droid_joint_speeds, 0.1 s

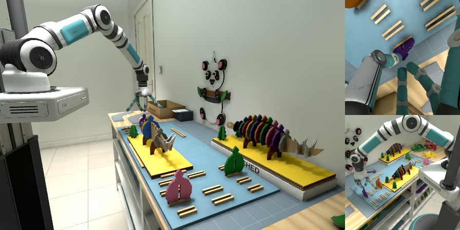R joints -59 52 76 0 52 -48, 396 554 133, 0 0 -100, -29 96 0, 14, tips 0 -15 147, 112 -36 130, 9 12 146, -9 12 147, -110 -36 132. Torso joints 750. Base. Camera 435 -670 371, 12 97 -22, 99 -13 -1

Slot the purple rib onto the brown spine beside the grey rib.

[-0.01, 0.08, -0.07, 0.00, -0.01, 0.01, 0.91, 0.000, 0.000, 0.000, 0.000, 0.000, 0.000, 0.000, 0.000, 0.000, 0.000, 0.000, 0.000, 0.000, 0.000, 0.000, 0.000, 0.000, 0.000, 0.00]
